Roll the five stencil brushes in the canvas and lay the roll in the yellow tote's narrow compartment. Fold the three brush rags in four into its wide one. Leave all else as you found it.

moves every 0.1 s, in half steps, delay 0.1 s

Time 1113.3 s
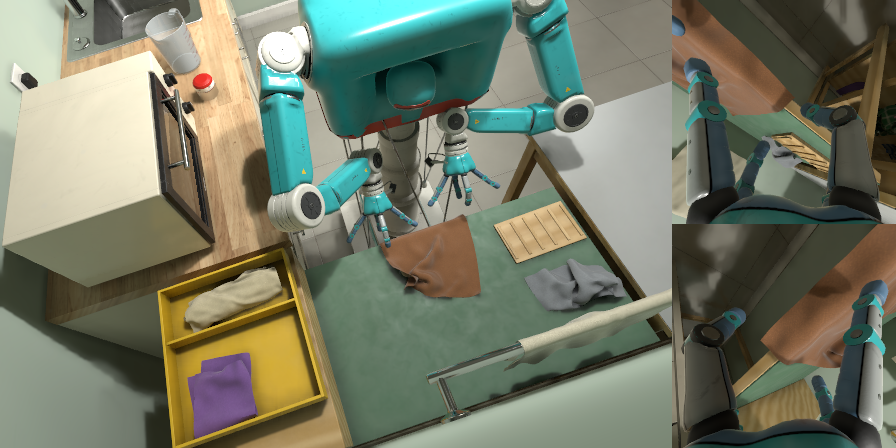C561 R499753373515575435516433427106t500440623i592500612m500559623r404500608e454677356 L554744395513574434486567573053t500533623i590500614m500467623r405500609e620709433

R508498472
R508500472
R506500472
R506498474
R506498484
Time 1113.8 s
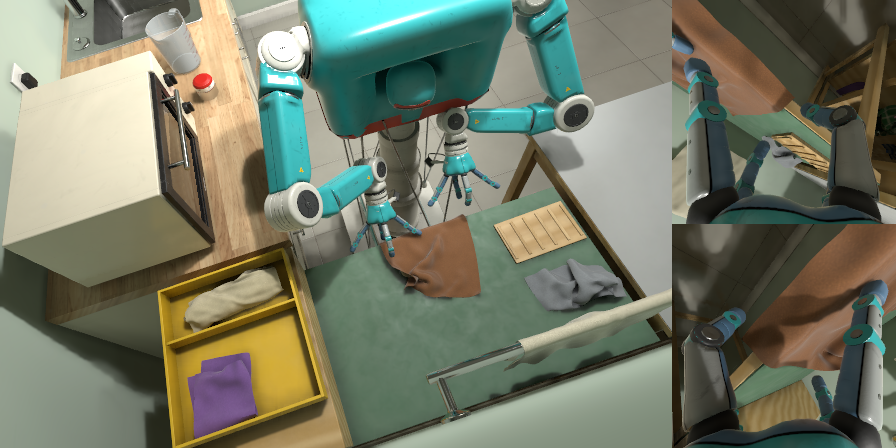C561 R501753365515575435516433427106t500440623i592500612m500559623r404500608e454673354 L554744395513574434486567573053t500533623i590500614m500467623r405500609e620709433

hold
hold
hold
R498496504t500506500i504500496m500495500
R498496506
R498496506
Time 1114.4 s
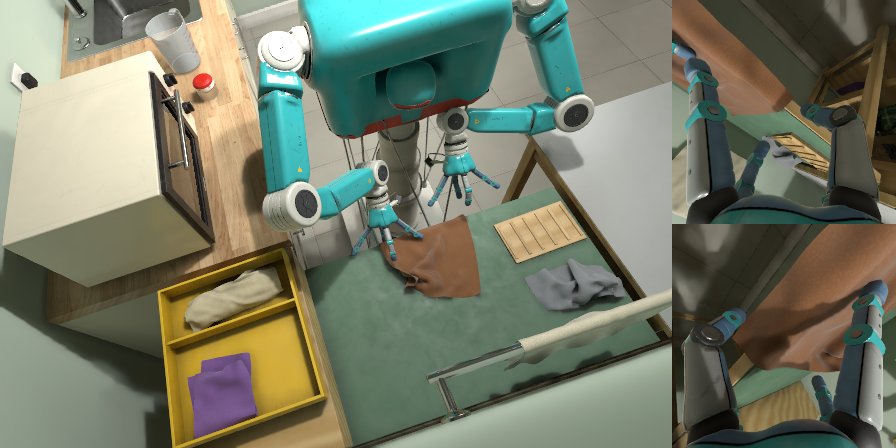C561 R501753364515575435516433427099t500444623i592500612m500557623r404500608e453673354 L554744395513574434486567573053t500533623i590500614m500467623r405500609e620709433

R498496506m500495500
R498496506m500495500
R498498506t500501500m500495500
R500498506t500502500m500495500e508500500
R500496506t500503500m500495500
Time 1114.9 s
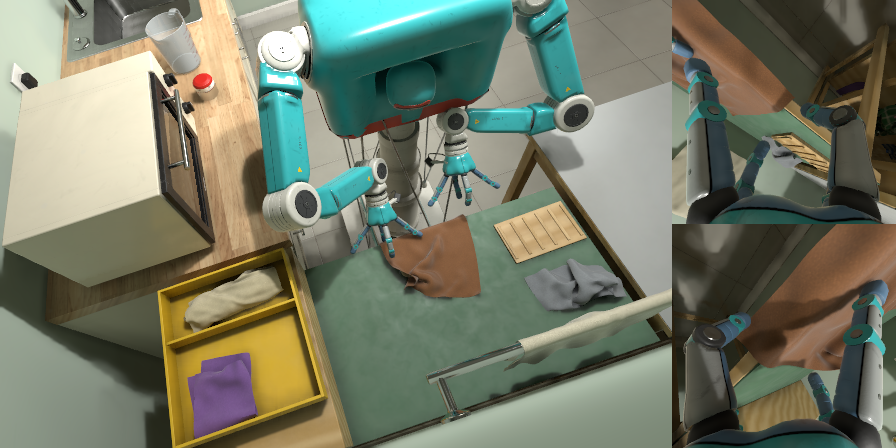C561 R501753366515575435516433427091t500447623i592500612m500551623r404500608e454673354 L554744395513574434486567573053t500533623i590500614m500467623r405500609e620709433

R500496506t500504500m500495500
R498496506m500495500
R498496506t500503500m500495500
R498496506t500503500m500495500
R498496508t500503500m500495500
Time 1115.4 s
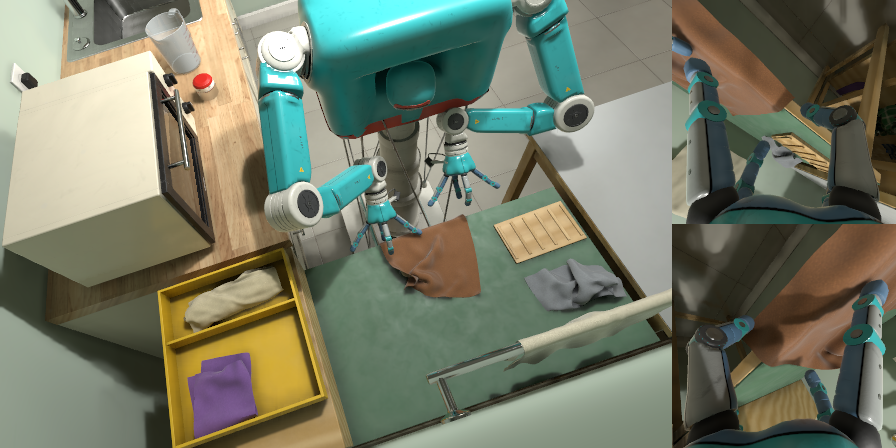C561 R501752367515575435516433427080t500451623i592500612m500544623r404500608e454673355 L554744395513574434486567573053t500533623i590500614m500467623r405500609e620709433

Rt500503500m500495500
R500498506t500504500m500495500
R500498506t500504500m500495500
R498496506t500505500m500495500
R498496506t500505500m500495500
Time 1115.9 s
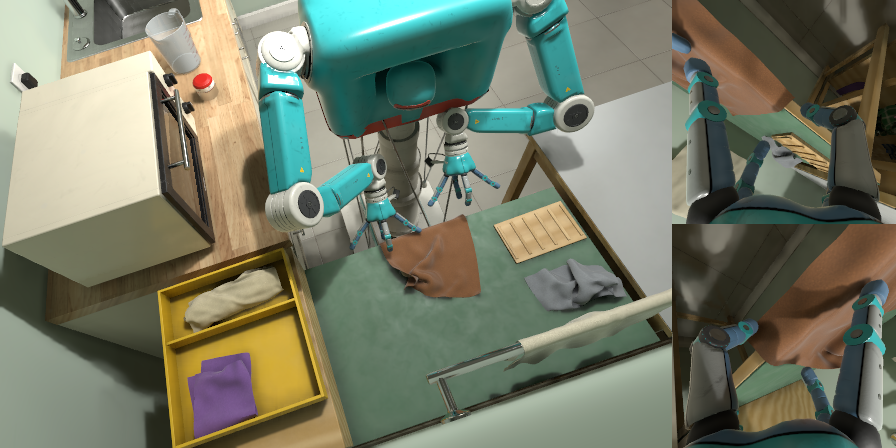C561 R501752369515575435516433427068t500456623i592500612m500538623r404500608e454674355 L554744395513574434486567573053t500533623i590500614m500467623r405500609e620709433

R498496506t500505500m500495500
R500496506t500505500m500495500
R500496506t500505500m500495500
R498496506t500505500m500495500
R498496506t500506500m500495500
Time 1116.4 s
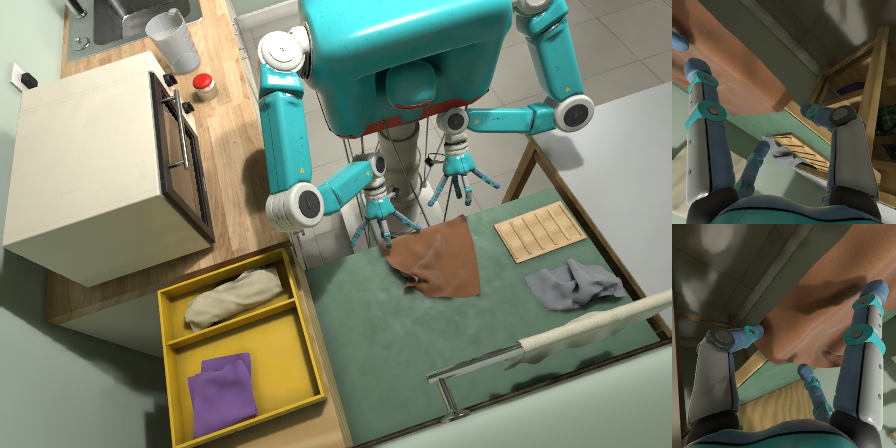C561 R500752370515575435516433427053t500464623i592500612m500530623r404500608e455675355 L554744395513574434486567573053t500533623i590500614m500467623r405500609e620709433

R498498506t500506500m500495500
R500498506t500506500m500495500
R500496506t500506500m500495500
R498496506t500506500m500495500
R498496506t500506500m500495500
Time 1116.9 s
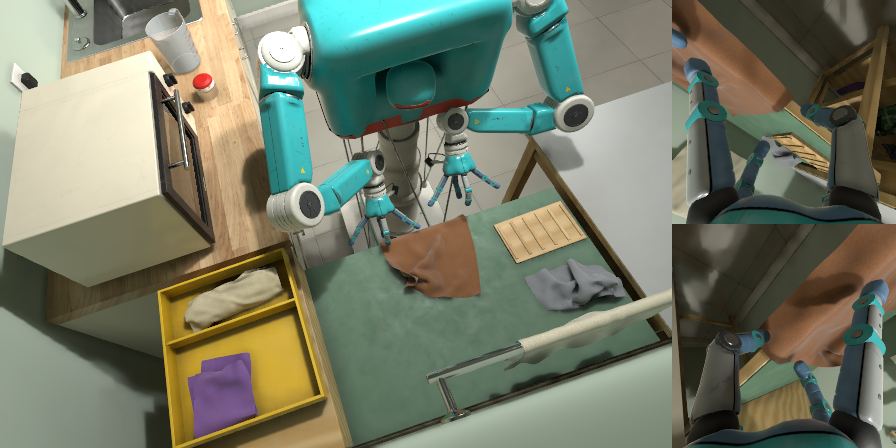C561 R500752371515575435516433427038t500472623i592500612m500524623r404500608e455676356 L554744395513574434486567573053t500533623i590500614m500467623r405500609e620709433

R498496506t500506500m500495500
R498496506t500506500m500495500
R498498506t500506500m500494500
R498498506t500506500m500494500
R500496506t500506500m500494500
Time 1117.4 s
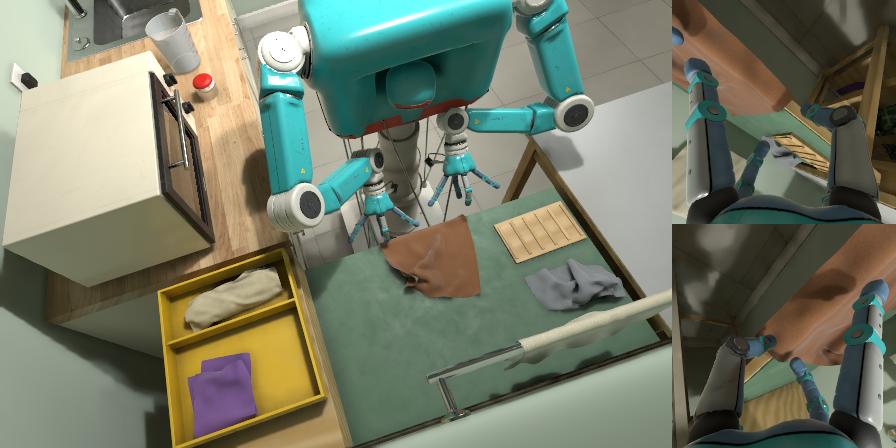C561 R500751373515575435516433427023t500481623i592500612m500517624r404500608e455676356 L554744395513574434486567573053t500533623i590500614m500467623r405500609e620709433

R500496506t500506500m500494500
R498496506t500506500m500494500
R498496506t500506500m500494500e508498500
Rt500506499m500494499
R500498502t500506499m500493499
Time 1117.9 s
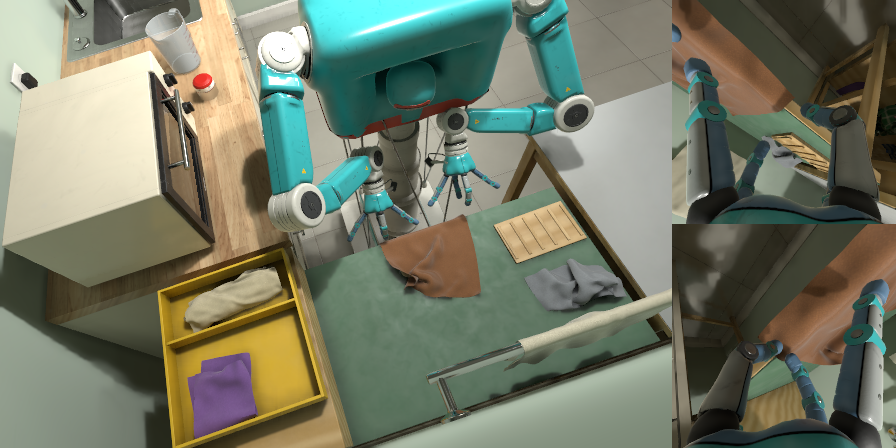C561 R499751374515575435516433427006t500490624i592500612m500509624r404500608e456676356 L554744395513574434486567573053t500533623i590500614m500467623r405500609e620709433

Rt500505500
Rt500504500m500496500
Rt500504498m500492496r501500501
Rt500506496i499500500m500490494r503500503
Rt500504497i499500501m500492496r504500503
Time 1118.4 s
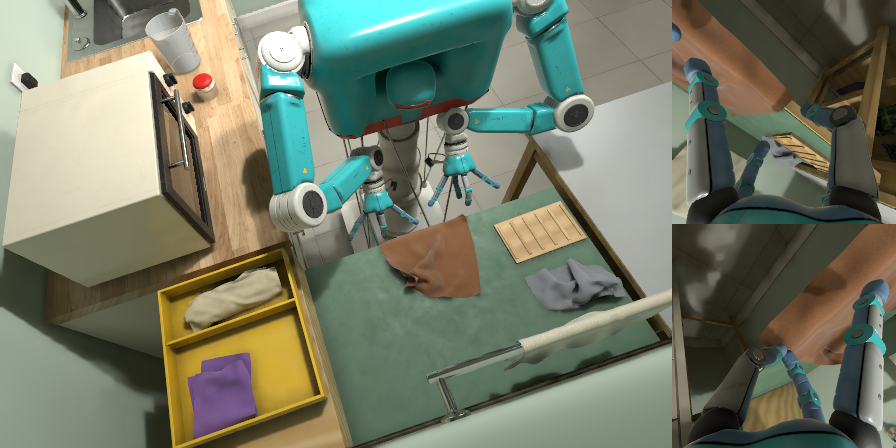C561 R499751374515575435516433427000t500495623i592500612m500504623r405500609e456676356 L554744395513574434486567573053t500533623i590500614m500467623r405500609e620709433

Rr505500504
Rt500504498i502500498m500494497r504500503
R500498500498500500500t500490503m500509502r501500501
R500498500496500500500t500463504i503500497m500537504r497500498
R498500500496500498500t500449501i507500494m500552501r495500496
R498500498496500498500t500459498m500544499r495500496
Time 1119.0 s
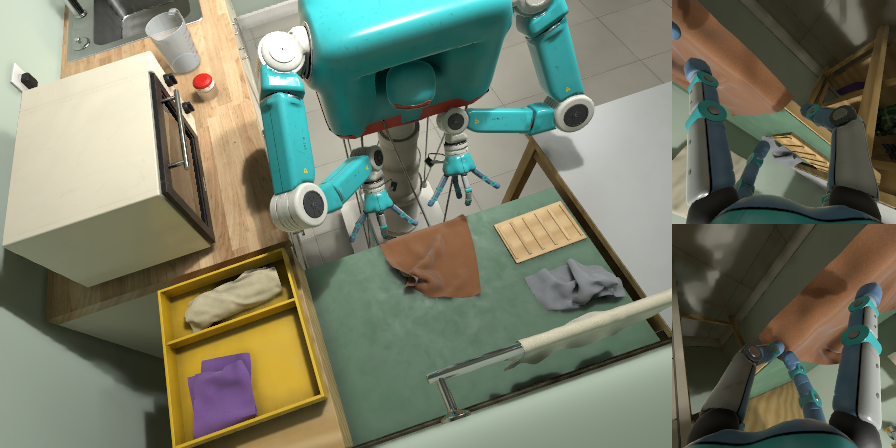C561 R499751374515573434516432428031t500475627i589500614m500520627r407500612e456677356 L554744395513574434486567573053t500533623i590500614m500467623r405500609e620709433

R498498498496500500500t500474495m500532495
R500498500496500500500t500489497i503500497m500516496
R500500498496500498500i502500498
R498500498496500498500i502500498
R498498498496500500500i502500498
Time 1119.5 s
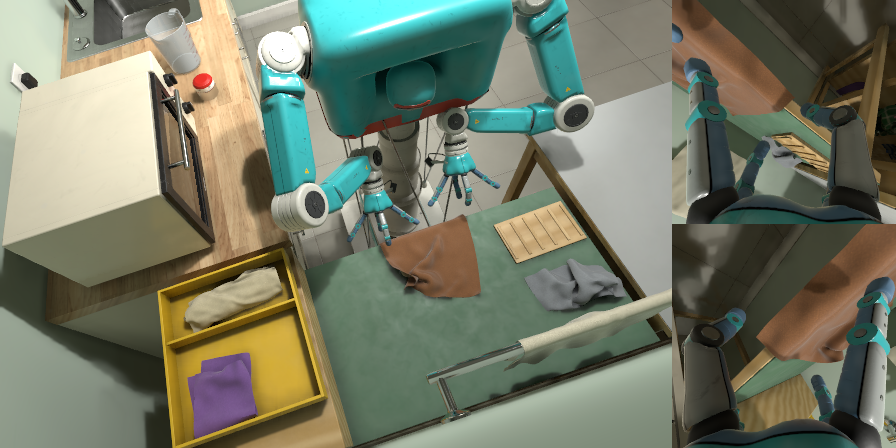C561 R499751373516570431515429431107t500440623i594500611m500560623r403500608e456678357 L554744395513574434486567573053t500533623i590500614m500467623r405500609e620709433

R498498500496500500500
R498500500496500500500i503500497
R500500500496500500500i502500498
R500498498496500498500
R500498498496500498500e488510504
